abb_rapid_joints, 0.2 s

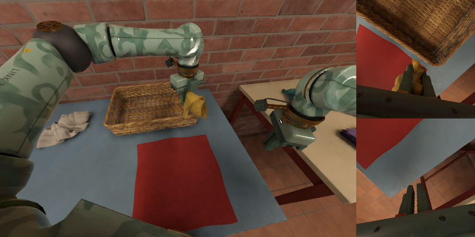R joints 101 51 -87 120 131 -115 17, 428 -208 169, -1 0 -100, 100 0 -1, 7. L joints 113 21 -101 84 136 -104 -38, 538 88 194, -1 0 -100, 74 -68 -1, 14. Torso joints 275. Base. Head 15 48. Camera 169 20 508, 65 17 -74, 26 -97 0
T_ROB_R: MoveAbsJ [101.5,51.2,-86.8,120.4,131.3,-114.5,17.0], vmax, fine, tool0;
T_ROB_R: g_MoveTo 7.0;
T_ROB_L: MoveAbsJ [113.4,21.0,-100.5,84.1,136.2,-104.2,-38.4], vmax, fine, tool0;
T_ROB_L: g_MoveTo 13.8;
Set_torso [274.8];
Set_base [0.0,0.0,0.0];
Set_head [15.0,48.0];

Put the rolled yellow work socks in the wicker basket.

T_ROB_R: MoveAbsJ [101.5,51.1,-86.8,120.4,131.3,-114.5,17.1], vmax, fine, tool0;
T_ROB_R: g_MoveTo 8.5;
T_ROB_L: MoveAbsJ [113.6,22.1,-101.4,82.8,136.4,-103.8,-35.9], vmax, fine, tool0;
T_ROB_L: g_MoveTo 9.1;
